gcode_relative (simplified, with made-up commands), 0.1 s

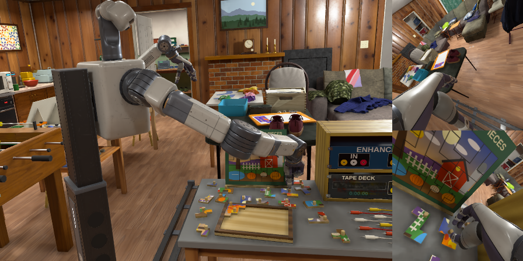R 605 -360 47, 0 0 -100, 79 61 0, 17, tips 15 31 125, 24 63 125, 6 63 125, -10 40 66, -22 39 60. L 551 295 446, 0 0 -100, -100 0 0, 96, tips 15 12 123, 21 -106 124, 4 -106 125, -13 -107 122, -28 -104 102. Base. Camera -388 -1172 611, 54 80 -25, 82 -57 -6

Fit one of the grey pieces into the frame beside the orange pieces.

T1 G91 G1 X-0.2 Y0.1 Z-1.1 A0.0 B0.0 C0.0 S17.0
